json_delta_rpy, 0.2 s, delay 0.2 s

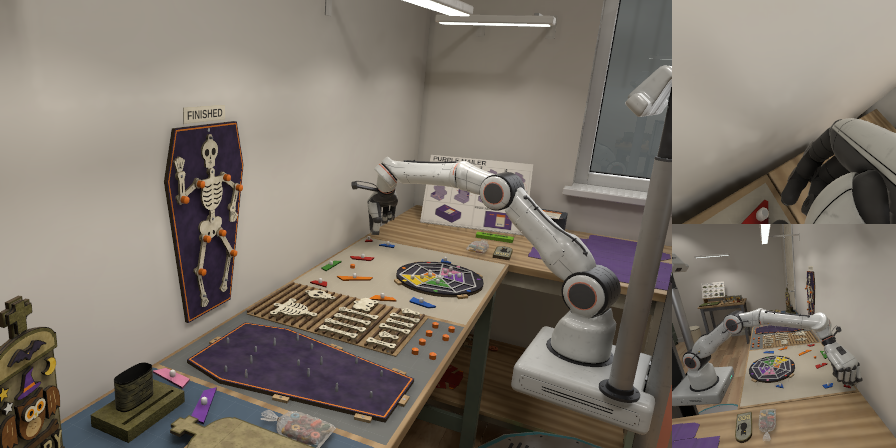R 843 -220 29, 0 1 -100, 58 -82 -1, 7, tips 24 46 155, 25 87 156, 9 62 105, -14 57 94, -30 55 84. Base. Camera -127 1537 641, 52 -81 -28, -83 -56 5

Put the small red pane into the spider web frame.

{"arm": {"position": {"x": 4.0, "y": 2.8, "z": -9.5}, "grip": 0.03, "thumb": {"thumb_x": -0.1, "thumb_y": 2.0, "thumb_z": -1.0}, "index": {"index_x": 0.0, "index_y": -1.8, "index_z": 0.0}, "middle": {"middle_x": 0.0, "middle_y": -0.1, "middle_z": -1.2}, "ring": {"ring_x": 0.1, "ring_y": -0.1, "ring_z": -1.1}, "little": {"little_x": -0.3, "little_y": 0.0, "little_z": -1.1}}}
